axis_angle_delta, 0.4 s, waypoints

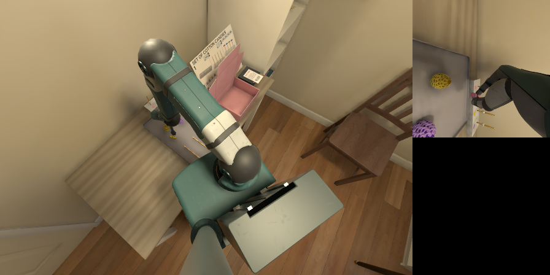R 574 105 107, 50 -38 -78, 59 81 -1, 2, tips 15 33 125, 16 56 126, 7 44 65. Base. Head -30 66. Camera -8 144 943, 36 -20 -91, -49 -87 0

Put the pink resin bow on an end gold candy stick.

position: 14.8 4.9 5.0; rotation: 0.16 -0.77 0.62 1.5; gripper: 0.0; thumb: 0.1 0.8 -0.2; index: 0.2 -0.9 -0.2; middle: 0.0 0.0 0.0
base: 0.0 0.0 0.0
